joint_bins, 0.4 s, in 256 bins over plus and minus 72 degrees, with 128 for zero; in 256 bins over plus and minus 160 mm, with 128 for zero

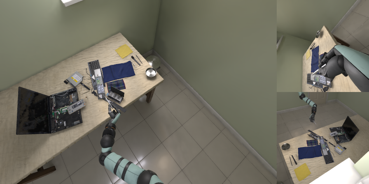R joints -32 6 71 66 -19 129, 521 2 966, 99 -9 -7, -11 -82 -57, 0, tips 15 39 124, 21 53 125, 5 53 125, -12 43 55, -28 40 51. Torso joints 531. Base. Camera 246 -34 1712, 30 -22 -93, -59 -81 0

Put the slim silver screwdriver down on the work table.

128 128 128 128 128 128 0 128 128 128 128 128 128 128 128 128 128 128 128 128 128 128 100 128 128 128
